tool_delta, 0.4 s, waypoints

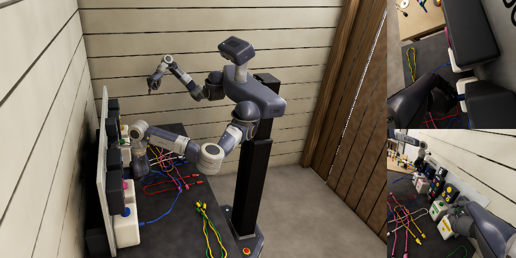R -229 679 1603, -4 94 -34, -60 -30 -74, 0, tips 33 78 94, 29 110 121, 6 41 64, -10 38 59, -22 37 54. L -250 780 923, -41 79 45, -44 -61 66, 0, tips 14 -38 125, 23 -53 126, 6 -54 125, -10 -43 56, -22 -42 51. Base. Camera 1014, 1 51 86, 100 -2 0

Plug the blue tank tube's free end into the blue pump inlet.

R496503502500500500500t500500501i500500500m500500500r500500500l500500500 L496499504499501501500t506462479i495521490m499518489r500500500l500500500 B501500499
